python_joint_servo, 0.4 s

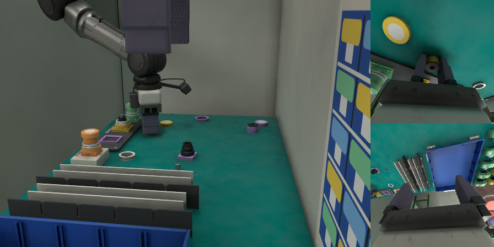R joints 28 46 -50 121 50 -98 57, 385 -229 280, 0 0 -100, 0 -100 0, 94. L joints -18 31 -23 97 20 -67 46, 229 301 17, 0 0 -100, 34 -94 0, 28. Torso joints 605. Base. Camera 467 -595 302, -15 95 -29, 99 16 -1
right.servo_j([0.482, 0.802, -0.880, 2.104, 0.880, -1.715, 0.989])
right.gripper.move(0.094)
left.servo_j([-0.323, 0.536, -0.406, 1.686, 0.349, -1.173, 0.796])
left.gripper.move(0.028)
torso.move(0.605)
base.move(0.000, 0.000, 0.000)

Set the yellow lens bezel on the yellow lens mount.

left.servo_j([-0.365, 0.514, -0.336, 1.759, 0.336, -1.235, 0.922])
left.gripper.move(0.020)
